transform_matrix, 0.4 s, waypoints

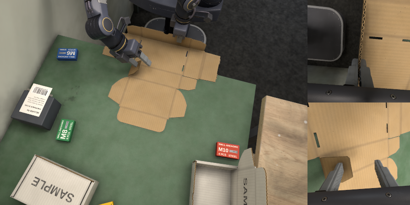R 538 -27 866, -7 56 -83, 4 83 56, 60. L 371 87 850, 0 0 -100, 100 1 0, 3. Base. Camera 961 142 1629, -34 -9 -93, -28 96 1
right matrix: -0.997 0.039 -0.074 0.538 -0.009 0.829 0.559 -0.027 0.083 0.557 -0.826 0.866; gripper: 0.060
left matrix: -0.010 1.000 0.000 0.371 1.000 0.010 -0.002 0.087 -0.002 0.000 -1.000 0.850; gripper: 0.003
base: 0.000 0.000 0.000

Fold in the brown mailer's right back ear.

right matrix: -0.975 0.068 -0.212 0.541 -0.010 0.939 0.345 -0.066 0.222 0.338 -0.915 0.883; gripper: 0.050
left matrix: -0.002 1.000 -0.012 0.371 1.000 0.002 0.004 0.086 0.004 -0.012 -1.000 0.850; gripper: 0.000
